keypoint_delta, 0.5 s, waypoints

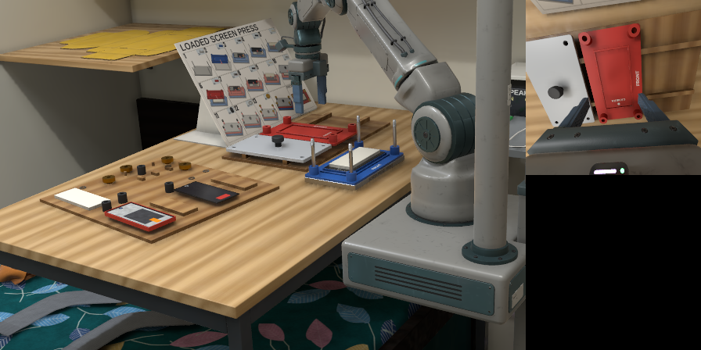R 86 517 2023, 1 100 -1, 62 0 78, 89. Base. Camera 1461, -2 33 94, 100 7 0

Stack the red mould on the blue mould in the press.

R497502508504501498494501505 B500500500
